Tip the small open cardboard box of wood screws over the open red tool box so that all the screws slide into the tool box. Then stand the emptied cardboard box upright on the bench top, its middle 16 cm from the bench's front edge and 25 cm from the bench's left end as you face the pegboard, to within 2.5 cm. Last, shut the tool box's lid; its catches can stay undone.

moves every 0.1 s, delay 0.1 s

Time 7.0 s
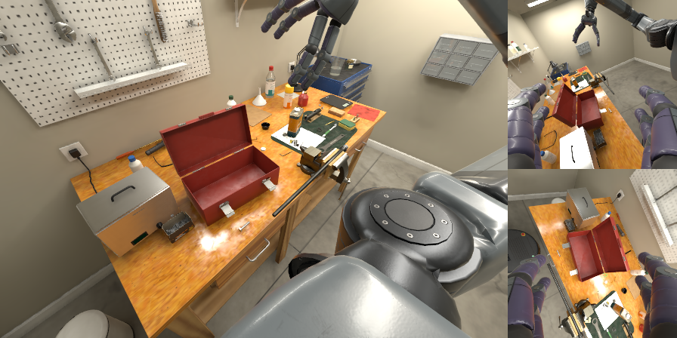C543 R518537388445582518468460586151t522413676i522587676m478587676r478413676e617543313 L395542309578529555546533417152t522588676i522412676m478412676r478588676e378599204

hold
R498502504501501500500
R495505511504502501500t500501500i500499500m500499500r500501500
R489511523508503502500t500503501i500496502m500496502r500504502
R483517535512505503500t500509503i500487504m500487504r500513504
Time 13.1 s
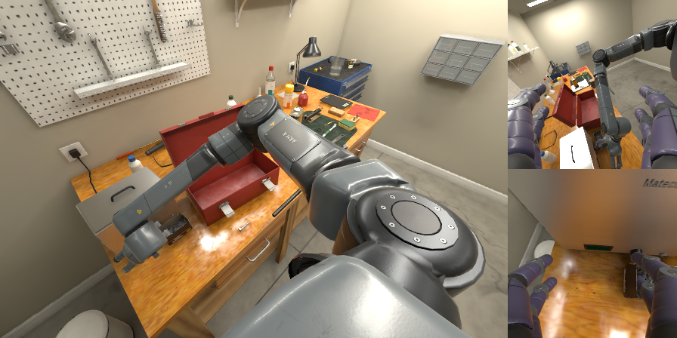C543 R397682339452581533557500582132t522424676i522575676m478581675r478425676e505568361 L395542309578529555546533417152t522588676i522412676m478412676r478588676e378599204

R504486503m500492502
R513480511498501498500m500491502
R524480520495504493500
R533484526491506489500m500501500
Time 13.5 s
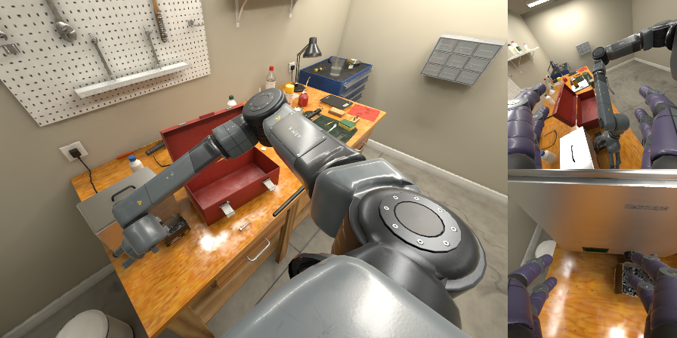C543 R401675341454583532558500582132t522424676i522575676m478573677r478425676e509565363 L395542309578529555546533417152t522588676i522412676m478412676r478588676e378599204

R538491529488508485500m500503499
R539496529486509483500
R530498523488508486500
R519499515492505491500m500501500
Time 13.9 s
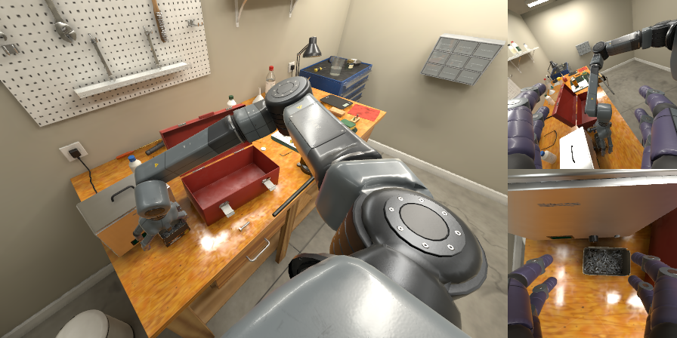C543 R417672353477595521567500574132t522424676i522575676m478575676r478425676e521559367 L395542309578529555546533417152t522588676i522412676m478412676r478588676e378599204

R510500506496503495500
hold
hold
hold
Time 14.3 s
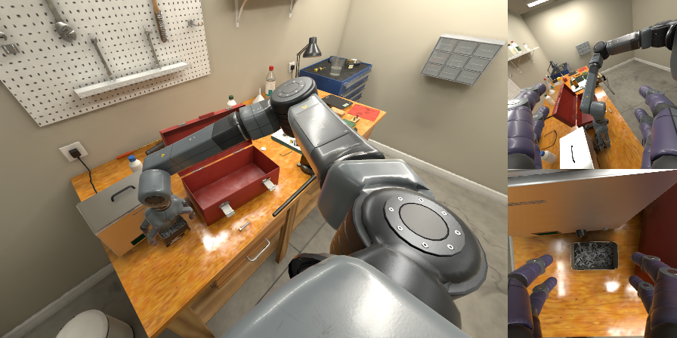C543 R421672355483597516570500571132t522424676i522575676m478575676r478425676e524560367 L395542309578529555546533417152t522588676i522412676m478412676r478588676e378599204

R499505503502500502500t500501500m500499500
R497512506504500504500t500505501i500494501m500493501r500506501
R495522507506500506500t500503500i500497500m500497500r500503500e494505499
R494528507508500508500t500503500i500495501m500495501r500505501e491508498
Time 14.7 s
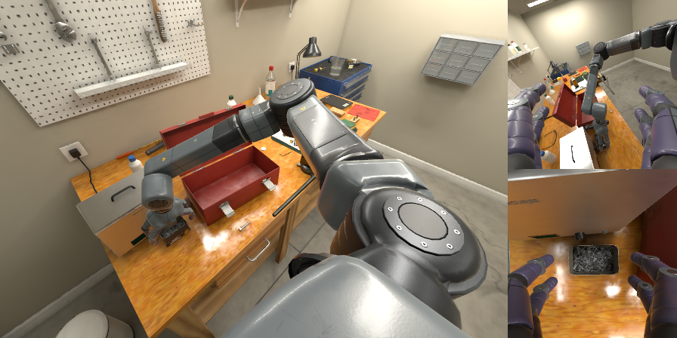C543 R420675357479596520570500571126t522427677i522573677m478572676r478427677e524561367 L395542309578529555546533417152t522588676i522412676m478412676r478588676e378599204

R496528505508500508500t500508500i500488501m500488501r500512501e493510498
R500525501507500508500t500502499i500498499m500498499r500502499
R501518499506500506500t500499500i500500499m500500499r500500499
R501510498504500504500t500504500i500494500m500493500r500506500
